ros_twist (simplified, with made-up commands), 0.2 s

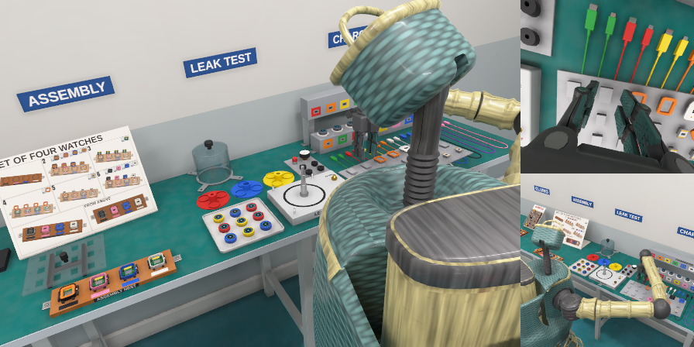R 730 -207 846, 1 -1 -100, 22 -97 1, 39. Base. Camera -400 286 1459, 87 -8 -49, -15 -98 -11

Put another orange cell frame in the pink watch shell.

twist: {linear: {x: 0.040, y: -0.182, z: -0.052}, angular: {x: 0.03, y: 0.01, z: 0.30}}
gripper: {position: 0.039}
cmd_vel: {linear: {x: 0.000, y: 0.000}, angular: {z: 0.00}}
